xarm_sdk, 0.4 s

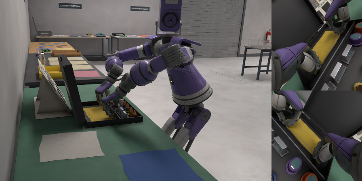R 486 -12 34, 0 0 -100, 95 31 0, 0, tips 18 40 123, 23 49 123, 8 47 126, -10 43 56. L 487 163 33, -1 0 -100, -89 46 1, 0, tips 17 -37 123, 23 -52 124, 8 -46 125, -10 -43 56. Base. Camera 843 1492 556, -34 -90 -27, -94 34 3
right.set_servo_cartesian([486.1, -12.3, 33.6, -179.8, -0.2, 107.9])
right.set_gripper_position(0)
right.move_thumb(17.6, 40.3, 122.6)
right.move_index(22.8, 49.4, 123.2)
right.move_middle(7.7, 46.8, 125.7)
right.move_ring(-10.0, 43.3, 56.0)
left.set_servo_cartesian([486.7, 163.0, 33.0, 179.6, -0.1, -117.2])
left.set_gripper_position(0)
left.move_thumb(17.4, -37.5, 122.9)
left.move_index(22.6, -52.0, 123.8)
left.move_middle(7.5, -46.4, 125.2)
left.move_ring(-10.3, -42.9, 55.7)
base.move(0.0, 0.0, 0.0)

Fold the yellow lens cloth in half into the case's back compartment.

right.set_servo_cartesian([506.9, -12.8, 62.2, -180.9, 0.1, 108.9])
right.set_gripper_position(4)
right.move_thumb(16.5, 48.1, 119.6)
right.move_index(22.3, 47.8, 122.6)
right.move_middle(5.3, 39.9, 121.4)
right.move_ring(-9.9, 43.3, 55.9)
left.set_servo_cartesian([507.7, 163.1, 61.9, 180.8, 0.0, -118.9])
left.move_thumb(16.8, -47.4, 119.4)
left.move_index(22.4, -49.8, 123.2)
left.move_middle(5.2, -40.6, 121.4)
left.move_ring(-10.3, -43.2, 56.3)
base.move(0.0, 0.3, 0.0)
